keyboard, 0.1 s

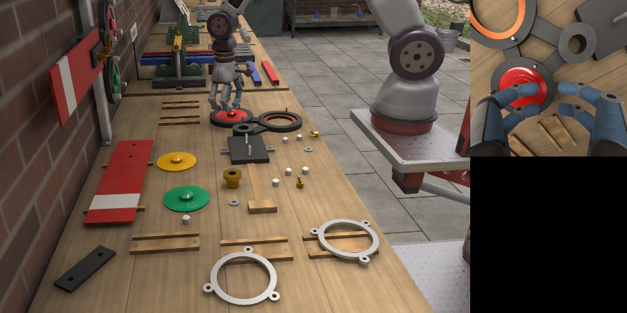R -30 463 1191, 2 100 -1, -41 0 -91, 26, tips 18 -21 131, 18 21 131, -18 21 131, -18 -22 131. Base. Camera 522, 0 47 88, 100 1 0

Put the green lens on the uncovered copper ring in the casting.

> a5 s23
